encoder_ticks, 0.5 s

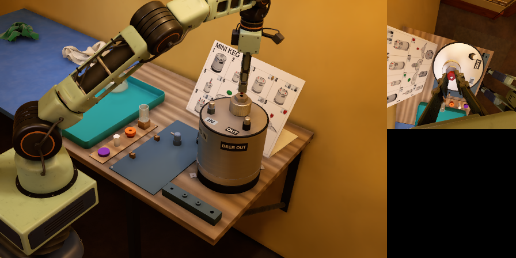R joints 38 48 41 55 -29 86 -125, 616 -200 1120, -1 1 -100, -87 -50 0, 20. Torso joints 400. Base. Camera -428 -765 1813, 65 46 -60, 60 -79 5
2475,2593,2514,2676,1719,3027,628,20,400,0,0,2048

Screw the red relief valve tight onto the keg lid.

2477,2593,2513,2687,1719,3017,631,8,400,0,0,2048
